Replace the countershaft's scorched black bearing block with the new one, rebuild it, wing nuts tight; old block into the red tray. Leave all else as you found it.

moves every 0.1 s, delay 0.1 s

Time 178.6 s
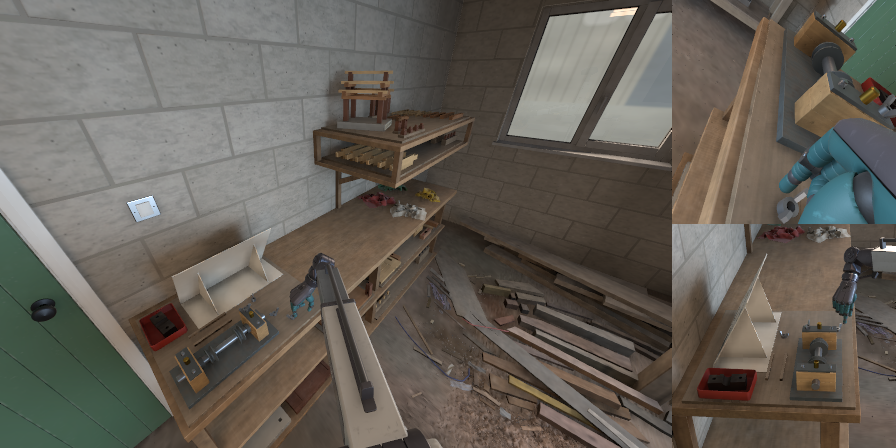C532 R461708409500600499412499452025t515517622i515578623m507536587r491531578l482532570e488653402

hold
R498500501500504500500t500497500i500503500
R497499501500509500500
R496498501500513500500
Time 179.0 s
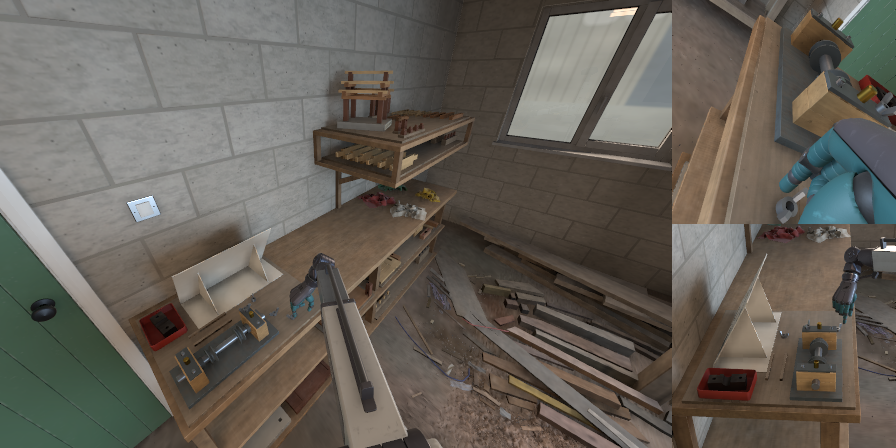C532 R460708409500600499411499455027t515516622i515579623m507536587r491531578l482532570e488653402

R495498501500516500500
R495498501500518500500
R495498501500519500500
R495498501501519501500
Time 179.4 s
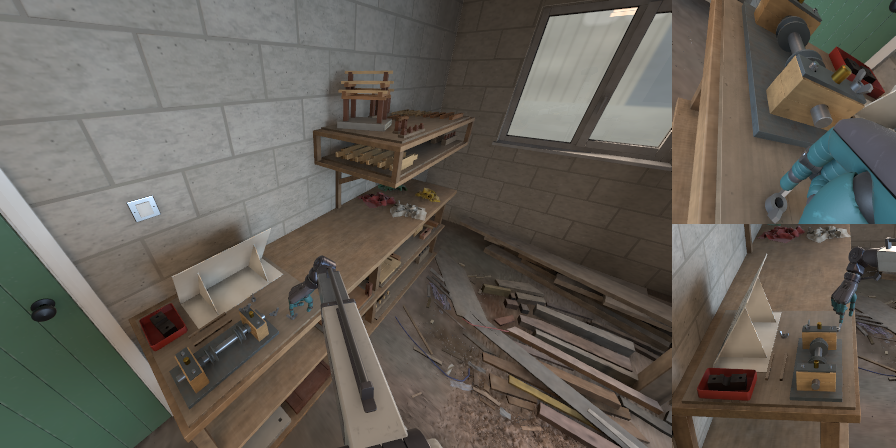C532 R458707409500600499403500478029t515514622i515581623m506536587r491531578l482532570e489652397

R495499501501519501500
R494499501500518500500
R494499501500518500500
R494499501500518500500
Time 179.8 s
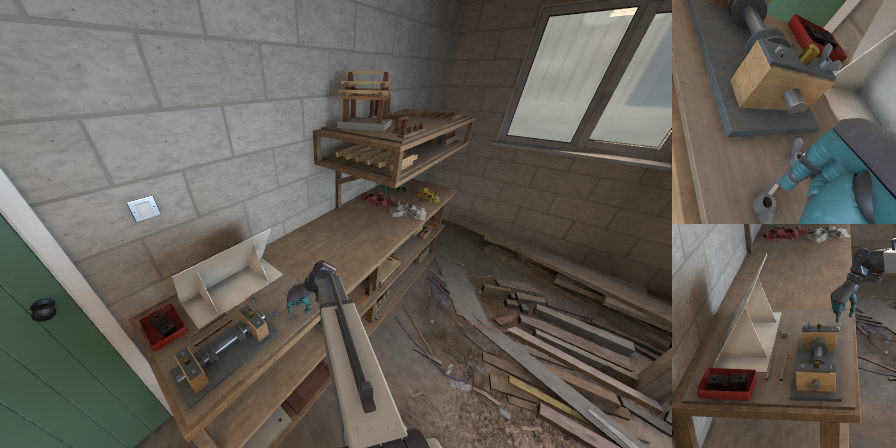C532 R456707410500600499400500504029t515514622i515581623m507536587r491531578l482532570e489651390

R494500501500519500500
R494501501500519500500
R495501501501518500500
R496501501501518500500
